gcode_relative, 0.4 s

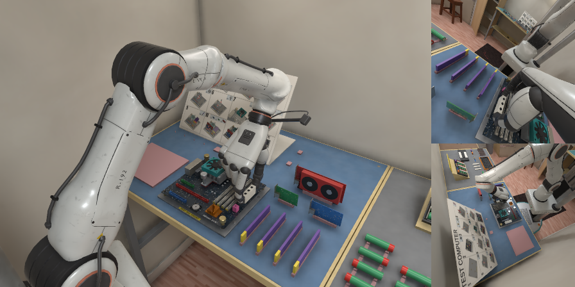R 532 66 51, 1 -1 -100, -97 -24 0, 33, tips 20 29 177, 20 103 178, 9 64 89, -15 60 79, -31 60 72. Base. Camera 65 -424 667, 49 67 -56, 79 -61 -4

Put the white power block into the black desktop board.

G91 G1 X0.0 Y0.0 Z0.0 A0.0 B0.0 C0.0 S39.5
M100 (thumb) 0.4 -5.4 0.0
M100 (index) 0.3 5.9 0.1
M100 (middle) 0.0 -2.2 9.4
M100 (ring) 0.8 -3.6 6.7
M100 (little) -0.9 -0.5 4.9
